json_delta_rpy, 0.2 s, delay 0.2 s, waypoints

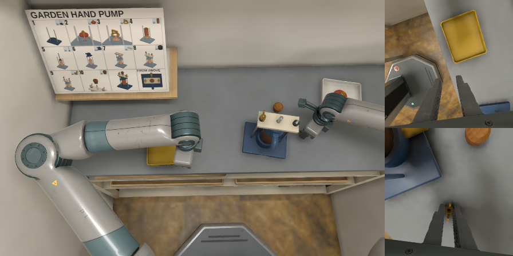R 585 -290 816, 0 0 -100, 75 -66 0, 17. L 450 179 1009, 0 0 -100, 98 -18 0, 31. Base. Camera 208 165 1916, 35 -1 -94, -2 -100 0

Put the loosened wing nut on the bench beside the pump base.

{"right": {"position": {"x": -0.1, "y": -0.3, "z": 3.2}, "rotation": {"roll": 0.0, "pitch": 0.1, "yaw": -1.0}, "grip": 0.30}, "left": {"position": {"x": 0.4, "y": -0.2, "z": -0.2}, "rotation": {"roll": -0.3, "pitch": 0.1, "yaw": 0.4}}}
